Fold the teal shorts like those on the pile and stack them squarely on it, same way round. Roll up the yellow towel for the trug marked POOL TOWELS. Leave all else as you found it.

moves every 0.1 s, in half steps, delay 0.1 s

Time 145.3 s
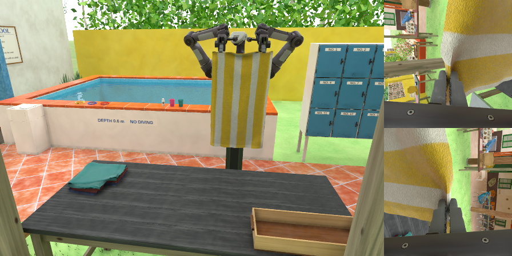C519 R546521665487548414493413452004e499501772 L610522655487548413507588547005e687502741

R508522529513500498500 L510520531513500498500
R507526531513500498500 L507524531513500498500
R505528530514500497500 L508528529516500498500
R507532528517500497500 L508532529517500497500
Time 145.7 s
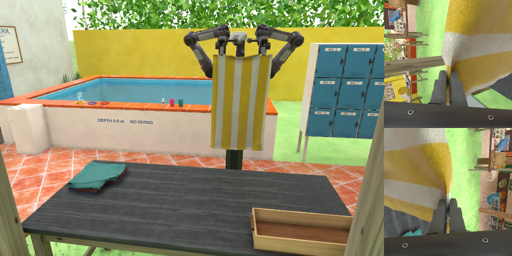C519 R547526671488556418492417445004e499501772 L611526661487555418508583555005e688502742

R507536525517500497500 L507536528517500497500
R505538524518500498500 L505538524517500497500
R504540523518500498500e503500494 L505540521520500497500e497500494
R503546520518500498500e503500491 L503546520520500497500e496500493
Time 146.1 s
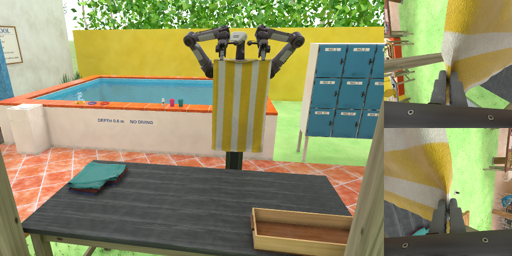C519 R549534676489566426490425435004e498501771 L613534666489565425510576565005e689503741

R502550518520500497500e500504486 L503550520520500497500
R502556516520500497500 L503556517521500498500e497504486
R502560516520500497500 L503560514521500498500e494500495
R502564516523500496500 L503564514520500497500e493500493
